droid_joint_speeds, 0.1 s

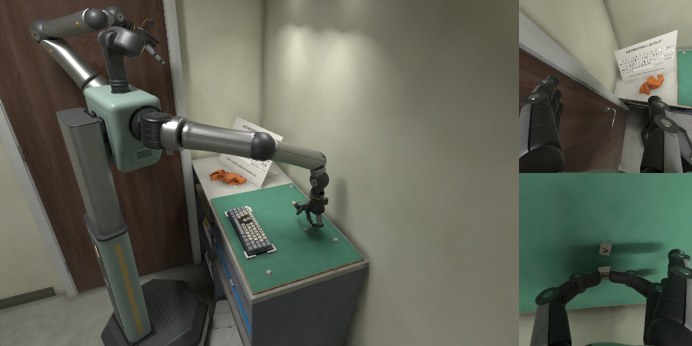R joints 85 53 -117 51 -62 18 24, 561 -562 40, 1 3 -100, 35 94 3, 9, tips 0 -15 129, 23 92 138, 0 12 131, -23 91 137. L joints 31 143 50 131 -74 45 -128, 329 244 674, 75 16 -64, -17 -89 -42, 126, tips 0 76 145, 23 -74 147, 0 -74 147, -23 -74 147. Torso joints 844. Base. Camera -322 -1169 871, 59 64 -48, 74 -67 2

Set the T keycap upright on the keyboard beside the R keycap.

[0.33, 0.58, -0.02, 1.39, -0.06, -0.55, -0.58, 1.00, 0.000, 0.000, 0.000, 0.000, 0.000, 0.000, 0.000, 0.000, 0.000, 0.000, 0.000, 0.000, -0.01, 0.00, 0.00, 0.00, 0.00, -0.01, 0.00, 0.00, 0.000, 0.000, 0.000, 0.000, 0.000, 0.000, 0.000, 0.000, 0.000, 0.000, 0.000, 0.000, 0.000, 0.000, 0.000, 0.00]
